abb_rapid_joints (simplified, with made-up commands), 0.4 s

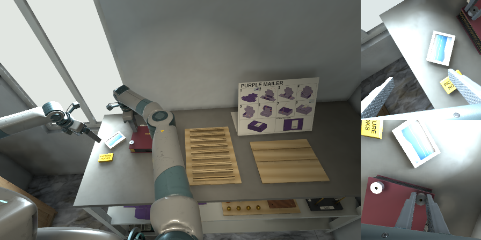R joints 82 -3 -93 41 87 -83 -50, 756 33 62, 0 0 -100, 100 8 0, 23. L joints 91 47 -101 101 81 -68 -148, 671 263 112, 23 -10 -97, -39 -92 0, 128. Torso joints 732. Base. Camera 32 -274 907, 67 4 -74, -2 -100 -6
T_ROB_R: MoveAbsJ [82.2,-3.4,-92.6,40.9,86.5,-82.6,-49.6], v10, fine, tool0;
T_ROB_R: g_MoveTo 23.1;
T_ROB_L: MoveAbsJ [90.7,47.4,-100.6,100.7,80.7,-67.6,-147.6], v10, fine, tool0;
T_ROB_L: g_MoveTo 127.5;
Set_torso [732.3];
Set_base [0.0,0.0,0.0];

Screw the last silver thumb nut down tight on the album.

T_ROB_R: MoveAbsJ [81.8,-3.4,-91.3,40.9,85.3,-83.1,-9.0], v20, fine, tool0;
T_ROB_R: g_MoveTo 0.0;
T_ROB_L: g_MoveTo 128.0;
